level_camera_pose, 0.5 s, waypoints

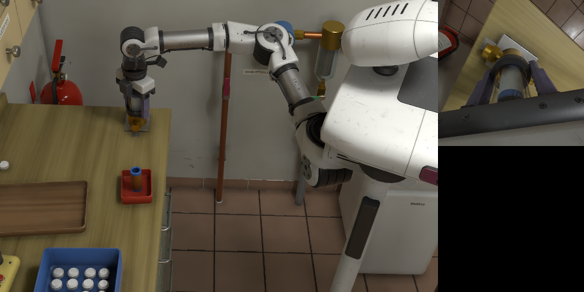R -188 1087 1323, 0 100 1, 74 1 -67, 58. Base. Camera 1142, 3 68 73, 100 -4 0
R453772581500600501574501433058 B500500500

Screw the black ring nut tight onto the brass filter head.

R453772581499600501573501431080
